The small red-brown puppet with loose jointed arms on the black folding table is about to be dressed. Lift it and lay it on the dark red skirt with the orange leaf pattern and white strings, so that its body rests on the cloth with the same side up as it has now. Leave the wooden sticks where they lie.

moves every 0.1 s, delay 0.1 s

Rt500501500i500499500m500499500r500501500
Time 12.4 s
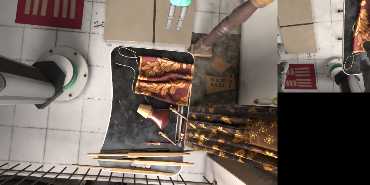C586 R537656336506600505489506401126t518426647i518574647m482574647r482426647e508595331

R502500496500500498500t500509500i500491500m500491500r500509500
R505499489499501495500t500512500i500488500m500488500r500512500
R508498479498502491500t500510499i500490499m500490499r500510499
R512496470496503486500t500505501i500491502m500491502r500509502
R512492460495503483500t500497500i500498500m500498500r500502500
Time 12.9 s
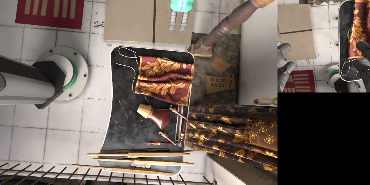C586 R540656331514599504488505401108t518438647i518562647m482562647r482438647e506595327

R511489451495504480500t500499500
R508486447495504480500t500501499
R503484445495505482500t500509501i500489501m500489501r500511501
R498483445495505484500t500518501i500474500m500474500r500526500
R494483445495504485500t500499499i500503499m500503499r500497499
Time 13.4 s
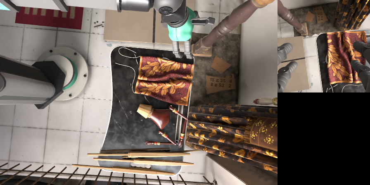C586 R546648301549587492480502402094t518443647i518553648m482553648r482447648e493595310

R489484445495504487500t500493499
R485485445496505489500
R482487447497505491500
R479489448497505492500
R477491448497505494500
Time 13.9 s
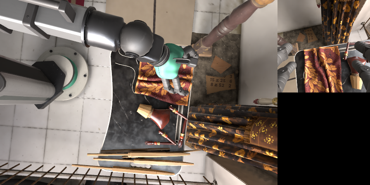C586 R540640270565574482473501404103t518440647i518559647m482559647r482441647e477595289

R475493449498504496500
R475495453498504497500
R476497458499504498500
R479498466499503499500
R483499473499503500500
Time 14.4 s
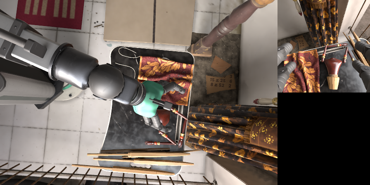C586 R527637244568569476466501406103t518440647i518560646m482560646r482440646e463595271

R488500481
R493500488500501500500
R496500493
hold
hold
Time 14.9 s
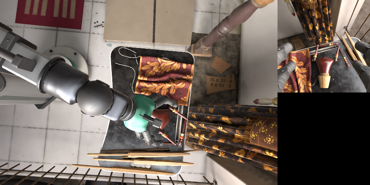C586 R522637236568568474464500407103t518440647i518560646m482560646r482440646e458595264

hold
R500501500
R500504500e500505501
R500509500e500510501
R500514500e500515501
R500518500e500518501
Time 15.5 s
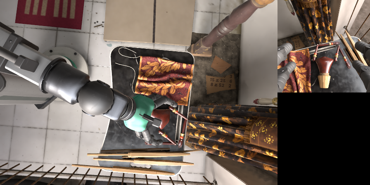C586 R522639236568568474464500407103t518440647i518560646m482560646r482440646e458597264

R500522500e501520500
R500526500e502522500
R500527500e503522499
R500526500e502521500
R500526500e501521500
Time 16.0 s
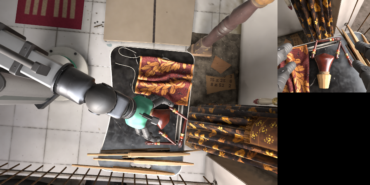C586 R522652236567569474464500407103t518440647i518560646m482560646r482440646e459608264

R500525500e501521500
R500526500e501521500
R500525500e501521500
R500525500e501521501
R500525500e500521501
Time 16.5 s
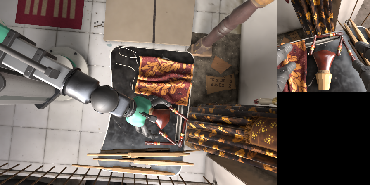C586 R522665236567570474464500407103t518440647i518560646m482560646r482440646e459621263

R500525500e501522500
R500525500e500521500
R500525500e500521500
R500525500e500522501
R500524500e500522501
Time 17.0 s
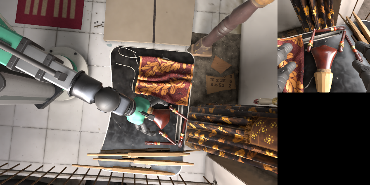C586 R522677236567570474464500407103t518440647i518560646m482560646r482440646e459633263

R500525500e500522500
R500525500e501521500
R500525500e501521500
R500525500e501521500
R500525500e500522500
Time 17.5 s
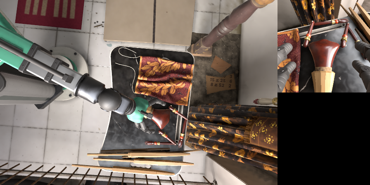C586 R522690236567570474464500407103t518440647i518560646m482560646r482440646e459646263

R500524500e500521501
R500523500e500521501
R500521500e499521501
R500517500e498519501
R500511500e499512501
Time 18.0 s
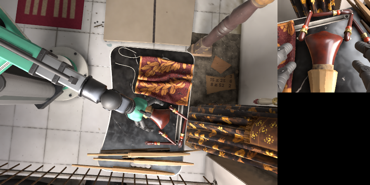C586 R522701236568569474464500407103t518440647i518560646m482560646r482440646e458658264

R500505500e499506501
hold
hold
R501503500501501502500t500504500i500496500m500496500r500504500
R502507500502501504500t500506500i500494500m500494500r500506500
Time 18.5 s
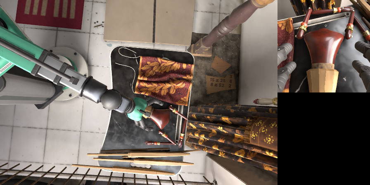C586 R522704236568569474464500407103t518440647i518559646m482559646r482440646e458661264

R503510500502501506500
R502512500503502508500i500494500m500494500r500506500
R502513500504501509500i500494500m500494500r500506500
R502513500504501509500t500501500i500494500m500494500r500506500
R501511500503501508500t500503500i500494500m500494500r500506500
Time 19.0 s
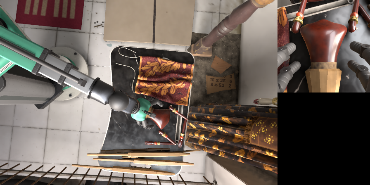C586 R523709236558577476462500408089t518446647i518551646m482551646r482449646e465661262

R501508500503500506500t500504500i500494500m500494500r500506500
R500506500502500504500t500504500i500494500m500494500r500506500
R500504500501500503500t500504500i500495500m500495500r500505500
Rt500504500i500495500m500495500r500505500
Rt500505500i500495500m500495500r500505500
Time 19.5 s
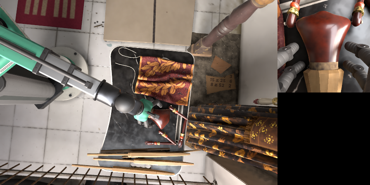C586 R523713236550584479461500408074t518452647i518542646m482542646r482458646e470662261

Rt500504500i500495500m500495500r500505500
Rt500504500i500495500m500495500r500505500
Rt500505500i500495500m500495500r500505500
Rt500505500i500495500m500495500r500505500
Rt500505500i500501500m500495500r500505500
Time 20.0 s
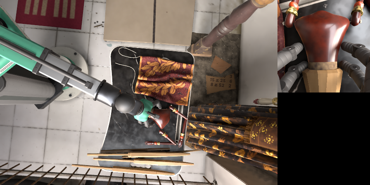C586 R523713236550584479461500408061t518459647i518536646m482535646r482465646e470662260

Rt500500499i500501500m500495500r500505500
Rt500499500m500499500r500499500
Rt500511498i500483497m500486497r500514497
Rt500523496i500469492m500472491r500528491
Rt500530492i500459485m500463485r500538485
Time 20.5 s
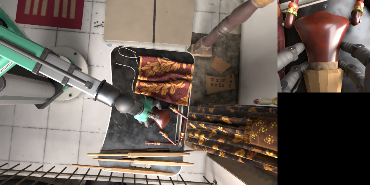C586 R523713236550584479461500408057t518462646i518535646m482527646r482472646e470662260

Rt500529492m500470487r500532487
Rt500529492i500459485m500475489r500528488
Ri500461486m500475490
hold
hold
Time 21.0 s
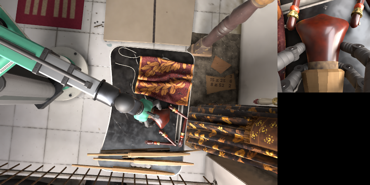C586 R523713236551583478461500408055t519463646i518534646m482521644r482477645e470662261

hold
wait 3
R499499500500500499500
R499495501498500496500
R498492502497500494500i500459484m500477490r500525490
R497491502497500493500i500459484m500481492r500521492
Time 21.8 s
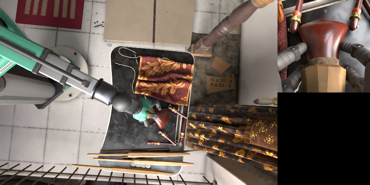C586 R523711236555580476461499408050t519467645i518533645m482515643r482483642e468662262

R497489502497500493500m500485495r500516495
R497489503497500493500i500461484m500490497r500511496
R497492502498500494500t499523492m500495499r500506499
R498495501499500496500
hold
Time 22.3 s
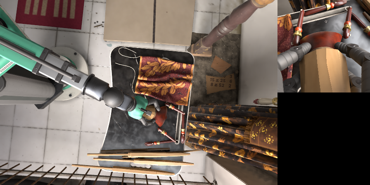C586 R522705237565571472461500408036t519473644i518525645m482507640r482491640e460661265

hold
hold
hold
R499496501499500498500
R499492501498501495500m500498500
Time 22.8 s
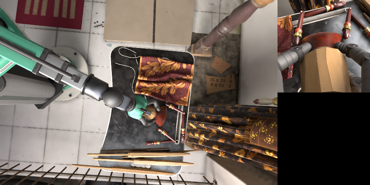C586 R522705237566570472461500408036t519473644i518525645m482507640r482491640e459662266

R498487505497503493500
R498485509496506492500
R499487515496509493500r500504500
R501490518497512495500
R504493520498513496500
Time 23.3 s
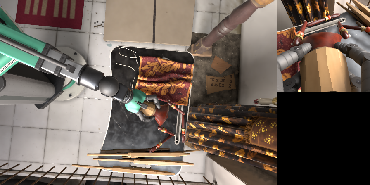C586 R521698242570560461451500413036t519473644i518525645m482507641r482491641e455661274

R508496521498514498500i500467483m501499500
R511498522499515499500
R513499521500515499500
R515500520500515500500
R516501521500514500500i501466483m501499500r501503500
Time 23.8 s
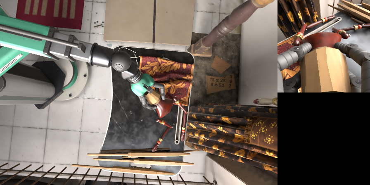C586 R526696253558557442429500430036t519473644i518525645m482507641r482492641e464661293

R517501521500514500500
R516502521501515500500
R516503521501515501500
R514504520502514501500
R512505520503514501500
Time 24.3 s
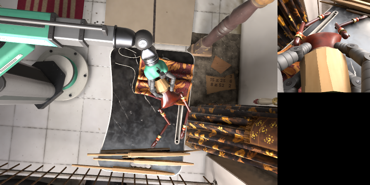C586 R533697264541558430414500450036t519473644i518525645m482507641r482491641e483661309

R510506520503513501500t499520492i501466482m501500500r501502500
R507507518504512502500
R503508515504510502500
R501507511504507501500
R500507508504506501500
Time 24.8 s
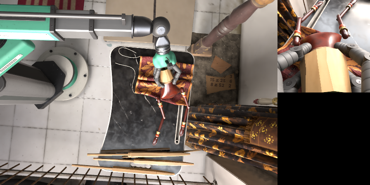C586 R537701274521564426404500473035t519473644i518525645m482508641r482491641e499661319

R500506506503504501500m501500501r501501501
R500504503502502500500
Ri501466481m501500501r501501501
Ri501466481m501499500r501501501
hold
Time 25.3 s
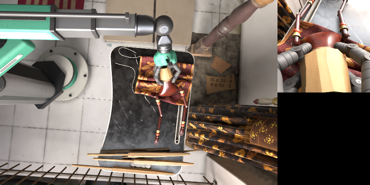C586 R537703276517568428403500478035t519473644i518524645m482508642r482491642e502662320

hold
hold
R500502501502500500500t500513496i501478491m501500500r501501500
R500504502503500501500t500502499i500496499
R500505502504500501500t500499500i500501500m500501500r500499500
R500505503504500501500t500497500i500502500m500503500r500497500
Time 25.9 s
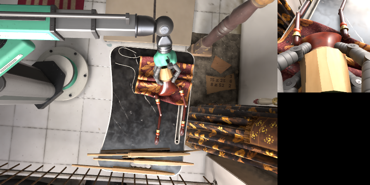C586 R537705277516570430403500478038t519472644i518526645m482508642r482491642e502662320

R499506503505500501500t500497500i500502500m500504500r500496500
R499507503505500501500t499494501i500505501m500511502r500489502
R499507503505500501500t499483502i500516501m500532503r500469504
R500508504505500501500t499474501i500528500m500546501r500455502
R500507504505500501500t500478501i500523501m500541500r500463501
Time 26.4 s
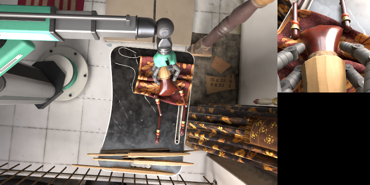C586 R537708278515575436403500478056t519462646i518534646m482523645r482477645e502661318

R499506504504500501500t500490500i500512500m500521499r500482499
R499505503504500501500t500500501m500503500r500497500
R499505502503500501500t500503500m500496501
R500504502502500500500
R500502502502500500500
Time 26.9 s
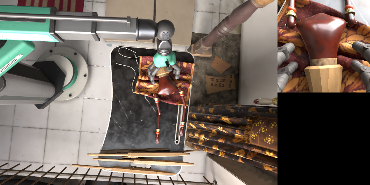C586 R536711281513581442403500478095t519444647i518555646m482557646r482444646e503661317

R500501501
R500501500501500500500
hold
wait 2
R500499500
R500494500e501493499
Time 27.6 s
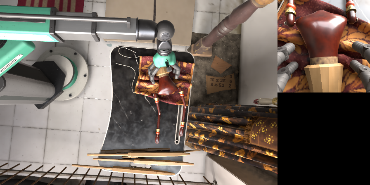C586 R536712281513582444403500478094t519445646i518555646m482555646r482444646e503662316

R500487500e501486499
R500480500e500481500
R500475500e500479502
R500473500e500478503
R500473500501500501500e500478502
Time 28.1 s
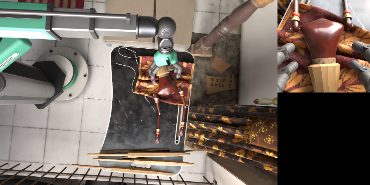C586 R536704281513581443403500478094t519445646i518555646m482555646r482444646e503654317

R500474500e500479501
R500474500e499479501
R500475500e499479500
R500474500e499479501
R500475500e499479500
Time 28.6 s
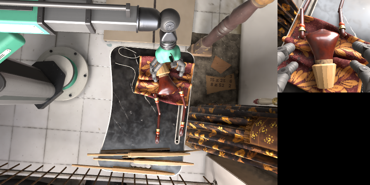C586 R536691281513581443403500478094t519445646i518555646m482555646r482444646e503641317

R500474500e499478500
R500475500e499479500
R500478500e499479499
R500484500e500482497
R500492500e500491498
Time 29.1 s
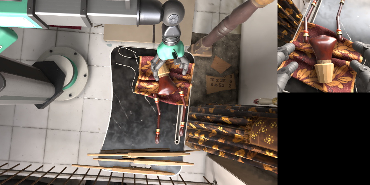C586 R536679281513581443403500478094t519445646i518555646m482555646r482444646e503629317

hold
hold
hold
hold
hold
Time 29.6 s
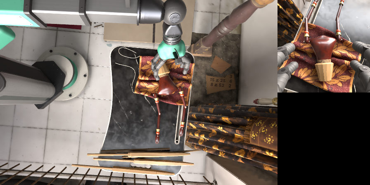C586 R536677281513582444403500478094t519445646i518555646m482555646r482444646e503626316

hold
hold
hold
hold
hold
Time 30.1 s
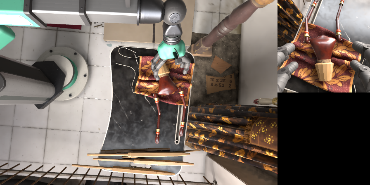C586 R536677281513582444403500478094t519445646i518555646m482555646r482444646e503626316

done
